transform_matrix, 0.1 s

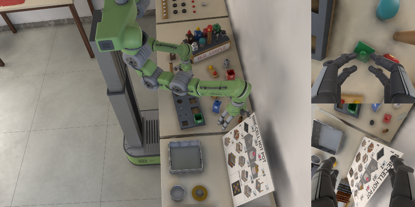R 537 -463 332, 0 0 -100, 90 44 0, 126, tips 18 -74 147, 18 74 147, -18 74 147, -18 -74 147. L 332 96 37, 0 0 -100, -44 90 0, 29, tips 18 23 146, 18 -23 146, -18 -23 146, -18 22 146. Base. Camera 268 -1223 1612, -8 57 -82, 99 -2 -11
right matrix: -0.436 0.900 0.002 0.537 0.900 0.436 0.003 -0.463 0.002 0.003 -1.000 0.332; gripper: 0.126; thumb: 0.018 -0.074 0.147; index: 0.018 0.074 0.147; middle: -0.018 0.074 0.147; ring: -0.018 -0.074 0.147
left matrix: -0.897 -0.443 0.000 0.332 -0.443 0.897 0.002 0.096 -0.001 0.002 -1.000 0.037; gripper: 0.029; thumb: 0.018 0.023 0.146; index: 0.018 -0.023 0.146; middle: -0.018 -0.023 0.146; ring: -0.018 0.022 0.146
base: 0.000 0.000 0.000

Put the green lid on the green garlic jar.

right matrix: -0.436 0.900 0.002 0.537 0.900 0.436 0.002 -0.463 0.001 0.003 -1.000 0.332
left matrix: -0.897 -0.443 -0.001 0.332 -0.443 0.897 0.003 0.096 0.000 0.003 -1.000 0.028; gripper: 0.024; thumb: 0.018 0.022 0.146; index: 0.018 -0.022 0.146; middle: -0.018 -0.022 0.146; ring: -0.018 0.021 0.146
